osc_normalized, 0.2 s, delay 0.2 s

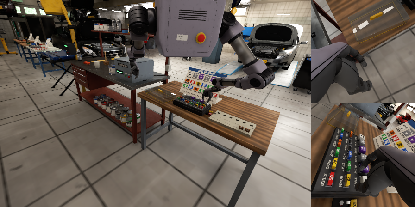R 265 -351 105, 1 7 -100, 97 26 2, 18, tips 15 24 124, 23 70 125, 5 43 75, -11 40 66, -27 38 59. L 598 259 217, -46 34 -82, -51 65 56, 24, tips 15 -20 124, 23 -73 125, 5 -44 74, -11 -40 66, -27 -38 59. Base. Camera -781 260 631, 88 -15 -46, -15 -99 4

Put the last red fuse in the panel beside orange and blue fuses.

[-0.096, -0.042, -0.012, -0.038, 0.106, -0.481, 0.51, 0.000, 0.000, 0.000, 0.000, 0.000, 0.000, 0.000, 0.000, 0.000, 0.000, 0.000, 0.000, 0.000, 0.000, 0.000, 0.000, 0.000, 0.000, 0.000, 0.000, 0.000, 0.51, 0.000, 0.000, 0.000, 0.000, 0.000, 0.000, 0.000, 0.000, 0.000, 0.000, 0.000, 0.000, 0.000, 0.000, 0.000, 0.000, 0.000, 0.000]
